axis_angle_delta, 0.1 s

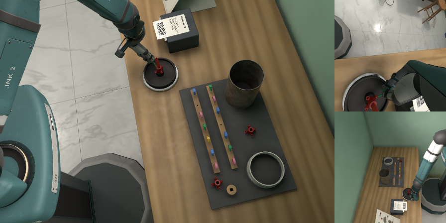R 410 359 68, 46 -37 -81, -39 73 -56, 0, tips 15 41 124, 24 49 125, 6 52 124. Base. Camera 418 -187 945, 1 36 -93, 97 -22 -8

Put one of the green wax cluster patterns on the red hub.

position: 0.1 -0.2 -0.1; rotation: -0.54 -0.84 -0.02 0.1; thumb: 0.1 0.6 -0.2; index: -0.1 -0.4 -0.1; middle: -0.1 -0.3 -0.2
base: 0.0 0.0 0.0
